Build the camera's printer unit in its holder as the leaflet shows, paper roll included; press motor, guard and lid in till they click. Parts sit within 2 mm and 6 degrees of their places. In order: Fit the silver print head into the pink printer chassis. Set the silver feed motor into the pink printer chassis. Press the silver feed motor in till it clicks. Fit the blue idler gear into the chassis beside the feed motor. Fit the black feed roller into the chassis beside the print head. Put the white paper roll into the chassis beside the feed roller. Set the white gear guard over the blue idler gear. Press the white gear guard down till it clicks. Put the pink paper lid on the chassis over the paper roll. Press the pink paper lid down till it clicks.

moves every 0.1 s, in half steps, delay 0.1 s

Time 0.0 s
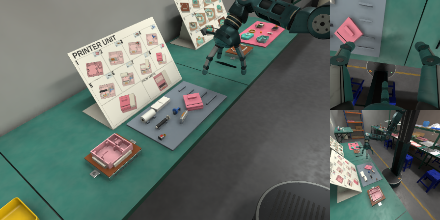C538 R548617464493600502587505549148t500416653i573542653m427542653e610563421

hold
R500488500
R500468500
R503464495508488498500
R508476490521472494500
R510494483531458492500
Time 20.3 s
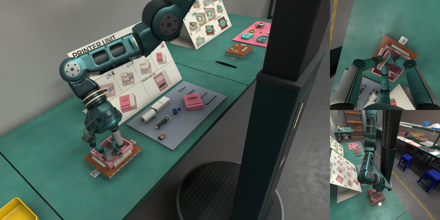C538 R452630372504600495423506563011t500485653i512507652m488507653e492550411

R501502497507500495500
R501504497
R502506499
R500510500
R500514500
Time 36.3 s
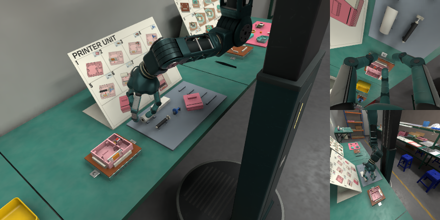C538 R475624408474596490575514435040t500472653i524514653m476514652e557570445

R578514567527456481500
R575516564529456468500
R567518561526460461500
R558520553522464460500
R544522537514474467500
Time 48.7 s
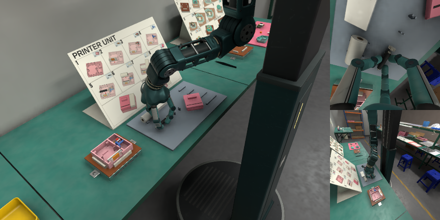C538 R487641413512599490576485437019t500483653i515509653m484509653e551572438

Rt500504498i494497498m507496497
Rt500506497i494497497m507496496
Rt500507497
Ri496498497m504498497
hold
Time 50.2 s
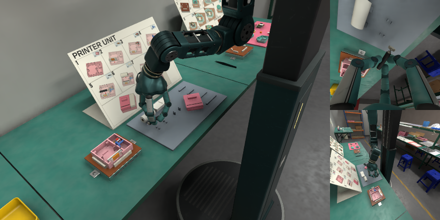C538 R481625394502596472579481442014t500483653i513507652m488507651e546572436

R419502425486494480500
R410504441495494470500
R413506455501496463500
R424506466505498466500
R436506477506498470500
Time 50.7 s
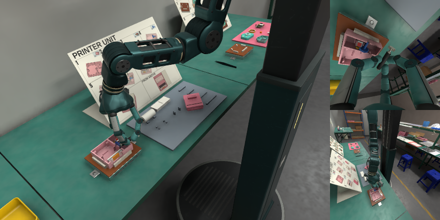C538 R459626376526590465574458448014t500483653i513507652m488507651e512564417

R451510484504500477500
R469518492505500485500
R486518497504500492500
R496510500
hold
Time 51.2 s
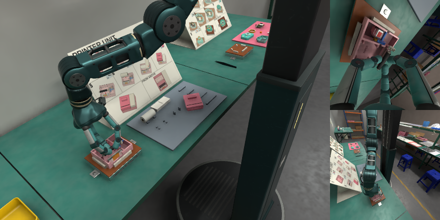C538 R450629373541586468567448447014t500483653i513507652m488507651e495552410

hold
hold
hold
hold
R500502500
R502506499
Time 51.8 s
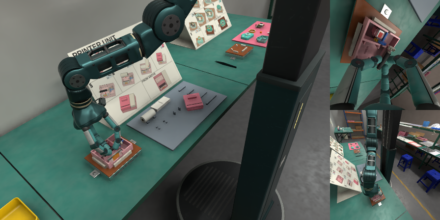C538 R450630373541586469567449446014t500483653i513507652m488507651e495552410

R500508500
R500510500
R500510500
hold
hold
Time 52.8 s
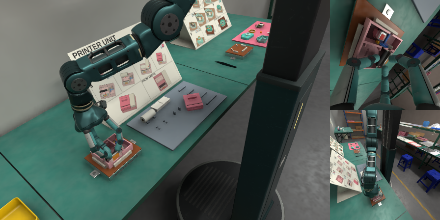C538 R451632373541586469567449446029t500473652i518511651m482510650e495551410

Rt500503501i500500502m500500502
Rt500505502i498499502m502499502
hold
hold
hold
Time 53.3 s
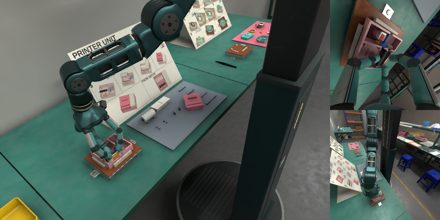C538 R451632373541586469567449446025t500478653i518510652m483510652e495551410

hold
R500482500t500498500i503502500m497502501
R501464502501500502500t500493500i508505500m492505501
R509462518502502512500t500487500i512507500m487507500
R518468536504502522500t500484500i515509500m485509500
R524474549507502530500t500482500i516509500m484510500
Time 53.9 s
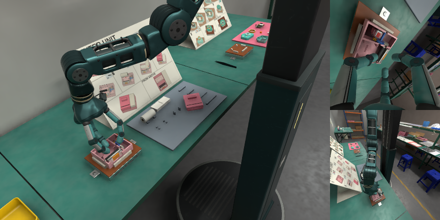C538 R452625377532590470571456445049t500466653i528516653m472516653e504559414

R533484567513502540500t500486500i514508500m486508500
R540496585519504551500
R544502597523506551500
R545502601530508547500
R544504601535508538500
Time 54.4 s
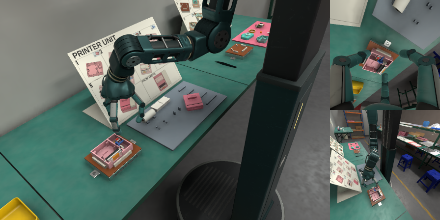C538 R461623400491599487578499437079t500452653i541524653m459524653e536571430

R541508600539506530500
R538512597539504520500
R535514589536504512500
R526520565526502507500
R516524537516502503500
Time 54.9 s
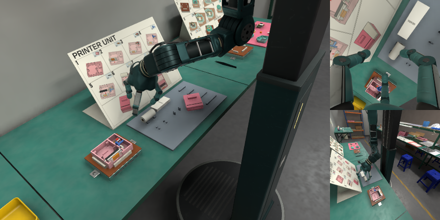C538 R470626424474595518573532440079t500452653i542524652m458524653e552571440

R506518517
hold
hold
hold
R502510499
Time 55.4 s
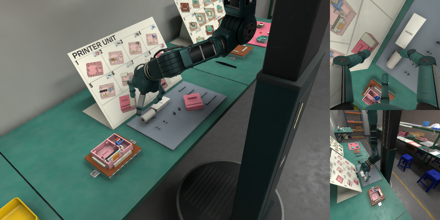C538 R471628426474594522573534440079t500452653i542524652m458524653e553571440

R502522499
R500530500
R497530499
R500524500
R500516500
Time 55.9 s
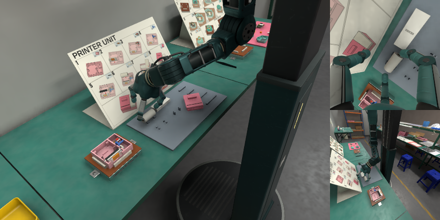C538 R471635426474594522573534440079t500452653i542524652m458524653e552572440

R500508500
hold
hold
Ri492495500m508495500
hold
hold
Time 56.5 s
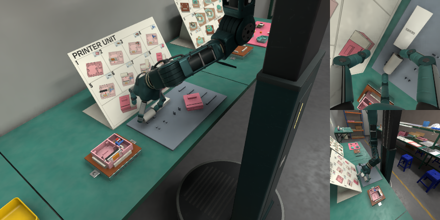C538 R471636426474594522573534440075t500452653i539522653m461522653e551572440

hold
Ri496498500m504498500
Ri494497499m506497499
Ri493496499m507496499
Ri491495498m509495498
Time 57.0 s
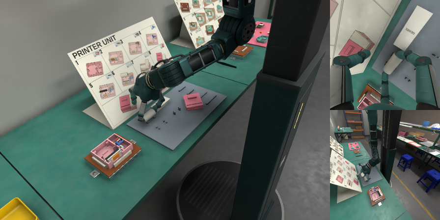C538 R471636426474594522573534440069t500452653i535520653m465520653e551572440

Ri490494498m510494498
Ri490494497m511494497
hold
hold
R500486500
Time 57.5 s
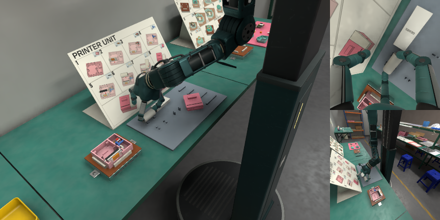C538 R471636426474594522573534440068t500452653i534520653m466520653e551572440

R500470500
R499450498
R495436491500500504500i499499500m501499500
R479446467499500513500i498499500
R461466440495500521500i497498500m502499499
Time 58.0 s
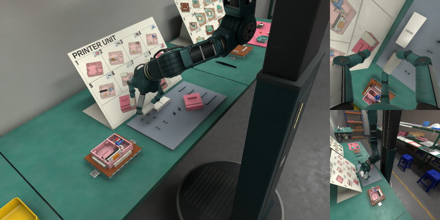C538 R470625425471593521572536440069t500452653i535520653m465520653e552572440

R448482423493500522500i495497499m504498498
R444492418494500517500i493496498m506497498
R442498417493500509500i492495498m507496498
R442500417
R444500416500498494500
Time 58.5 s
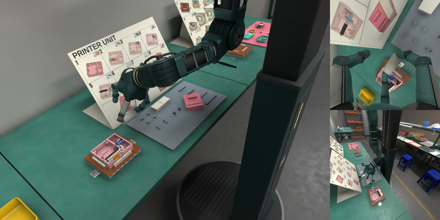C538 R455621404458589516566542438069t500452653i534520653m465520652e537571427

R444502418503498486500
R446504422505500479500
R451508431507500478500
R466514453507500485500
R483518476503500490500
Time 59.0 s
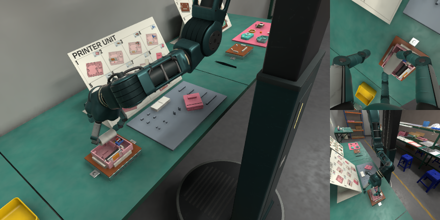C538 R441623383471594521572535440069t500452653i534520653m465520652e515561406

R495512493
R500504500
hold
hold
R500502500
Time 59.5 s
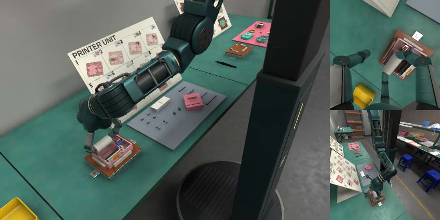C538 R440625382474594521572534440069t500452653i534520653m465520652e513560404

R500504500
R500506500
R500508500
R502512499
R500514500
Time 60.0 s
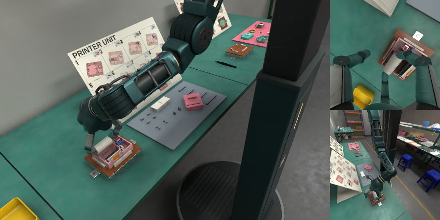C538 R440627382474594521573534440069t500452653i534520653m465520652e513559403

R500516500
R500514500
hold
hold
Ri499499500m503498501
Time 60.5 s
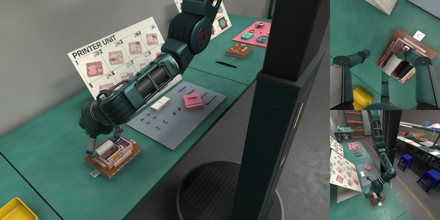C538 R440630382474594521573534440069t500452653i534520652m465520652e512559402

Rm504498501
Ri498499500m506497501
R500500500i496498500m508496500
Ri495497499m509495498
Ri494497499m509495497
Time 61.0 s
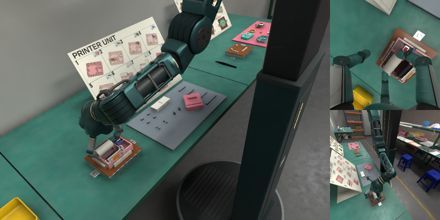C538 R440630382474594521573534440069t500452653i535520653m465520654e512559402

Ri502501500m498501500
Ri504502500m496502500
Ri505503500m494503501
Ri506503500m495503501
Rm499500501
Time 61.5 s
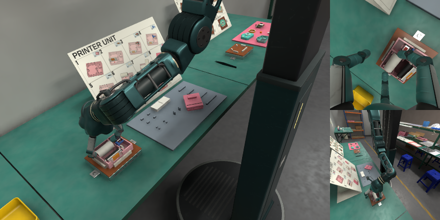C538 R440630382474594521573534440076t500452653i539523653m460523655e512559402

Ri501500500m501499499
Ri498499500m502499498
hold
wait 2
R500480500t500506500i495497500m505497500
R501460502500504500500t500512500
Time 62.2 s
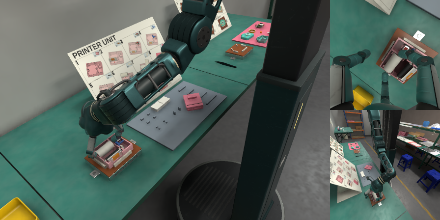C538 R440628382474594521572534440073t500453653i538522653m462522653e513559403

R505452509490514502500t500512500i495497500
R511458517478526504500t500506499i495497499m505497499
R515476524467536504500t500503499i495497499m505497499
R517494528463542503500t500508498i489493497m512493497
R519502529462546506500t500501500i499500500m501499500
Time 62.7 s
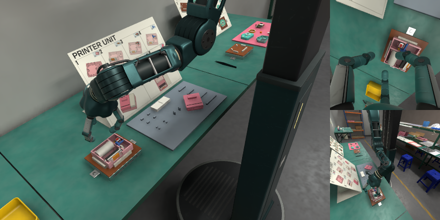C538 R443620386475597506553519418051t500466652i530517652m471517652e517564411

R521504528462548506500t500505499i494497499m506497499
R522504530462550506500t500497501i504502501m496503501
R520504531462550506500
R521506528464552507500
R521506528464552507500
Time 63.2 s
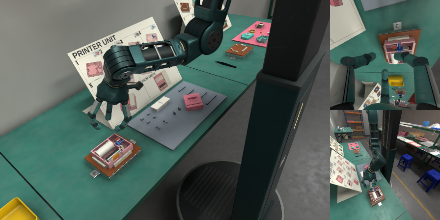C538 R449621393466593485509488401051t500466652i530517652m471517652e524568421

R520506527466552506500
R520504527468554505500
R520504527470556505500
R520506525470554505500
R520506525470554505500
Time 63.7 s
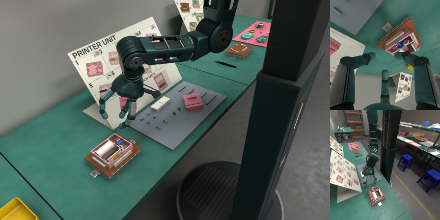C538 R454622400451585479463458417052t500466652i530517652m470517652e533571429

R520504527472556504500
R520504527473558501500
R520506525473556501500
R517504524473556501500
R520504525473558501500
